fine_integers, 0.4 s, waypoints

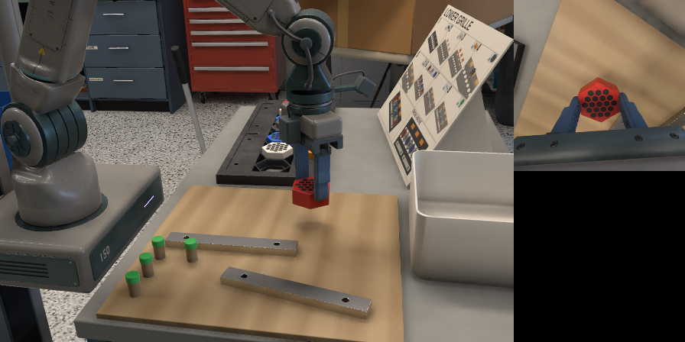R 530 -40 911, 1 0 -100, 56 -83 1, 53. Camera 624 -800 1276, -21 89 -41, 98 21 -5
53015,-4032,91121,30005,9172,101,5302

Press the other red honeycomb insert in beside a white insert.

46427,9489,91344,28207,13907,12,4303
